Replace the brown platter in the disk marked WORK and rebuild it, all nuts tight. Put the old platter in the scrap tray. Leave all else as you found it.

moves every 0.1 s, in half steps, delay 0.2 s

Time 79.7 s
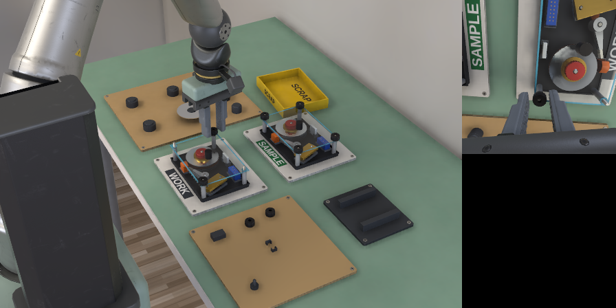C537 R488704537500600500408500460025e453573496

R500500500499616498500
R500500500500618500500
R500502500500616500500
R500500500500616500500
R498500501500618500500
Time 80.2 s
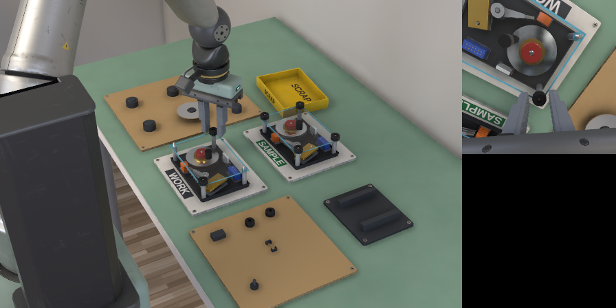C537 R488704537500600500424500565025e443575502

R500500500500618500500
R500500500500618500500
R500500500499616498500
R500500500499616498500
R500502500500618500500
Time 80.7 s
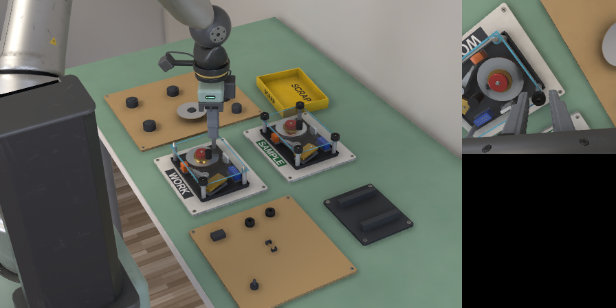C537 R488704537500600500526500596025e433580509

R500502500500618500500
R500500500500616500500e456532527
R499500498500618500500
R500500500500618500500
R500500500499618498500
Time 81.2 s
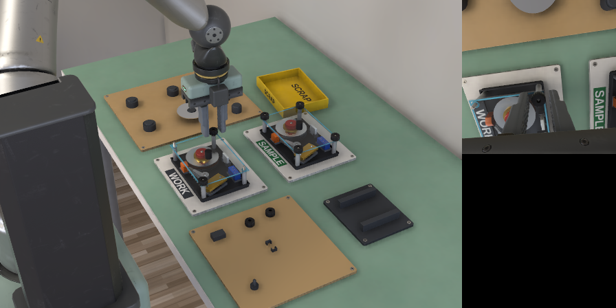C537 R488704537500600500598500519025e422588516

R500500500499616498500
R500500500500616500500
R500500500500610500500
R500500500500568500500
R500500500500524500500
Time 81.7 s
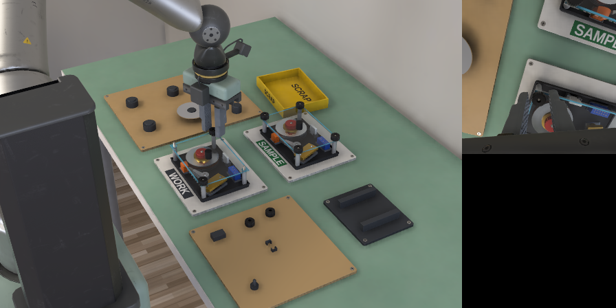C537 R488704537500600500560500420025e414597521

hold
hold
R500502500500490500487
R500502500500474500500
R500500500500436500500e510484492
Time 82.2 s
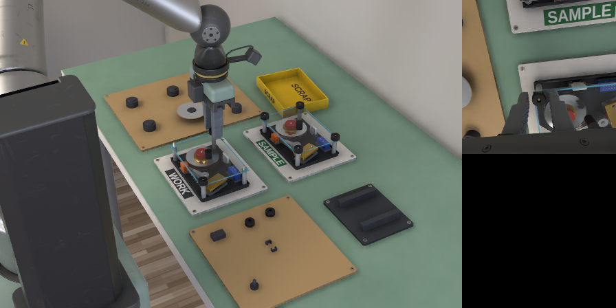C537 R488704537500600500544500410025e413597522

R500500500500400500500
R500500500500386500500
R500500500500382500500
R500500500500382500500
R502500499501382502500
